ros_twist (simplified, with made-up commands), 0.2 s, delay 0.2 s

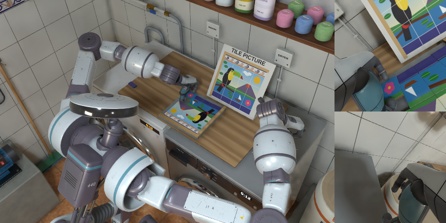R 700 -496 145, 0 1 -100, 77 -64 -1, 37, tips 22 19 142, 23 98 144, 9 55 93. L 724 84 36, 0 -1 -100, -100 -3 0, 33, tips 22 -23 135, 23 -97 139, 9 -56 79. Base. Camera -247 -791 1314, 46 51 -73, 68 -73 -8

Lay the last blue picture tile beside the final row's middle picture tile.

right_twist: {linear: {x: 0.000, y: 0.000, z: 0.000}, angular: {x: 0.00, y: 0.00, z: 0.00}}
right_gripper: {position: 0.037}
right_thumb: {thumb_x: 0.000, thumb_y: 0.000, thumb_z: 0.000}
right_index: {index_x: 0.000, index_y: 0.000, index_z: 0.000}
right_middle: {middle_x: 0.000, middle_y: 0.000, middle_z: 0.000}
left_twist: {linear: {x: -0.049, y: -0.001, z: 0.017}, angular: {x: 0.01, y: 0.29, z: 0.00}}
left_gripper: {position: 0.037}
left_thumb: {thumb_x: 0.000, thumb_y: 0.000, thumb_z: 0.000}
left_index: {index_x: 0.000, index_y: 0.000, index_z: 0.000}
left_middle: {middle_x: 0.000, middle_y: 0.001, middle_z: 0.020}
cmd_vel: {linear: {x: 0.000, y: 0.000}, angular: {z: 0.00}}
